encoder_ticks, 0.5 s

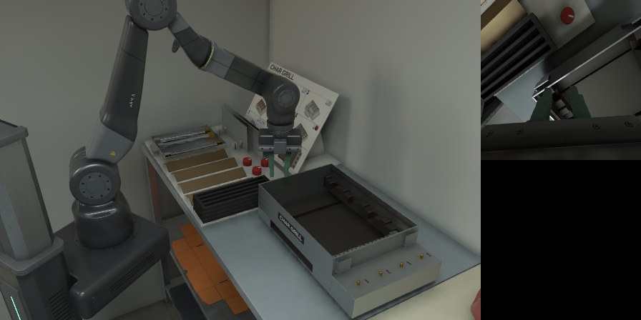R joints 37 32 88 0 60 113, 396 -338 1009, 0 0 -100, 50 -87 0, 28. Torso joints 485. Base. Camera -492 -814 1603, 72 49 -48, 55 -83 -2
2471,2410,3054,2046,2727,3335,28,485,0,0,2048

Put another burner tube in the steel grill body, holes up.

2256,2358,3151,2047,2683,3192,28,485,0,0,2048
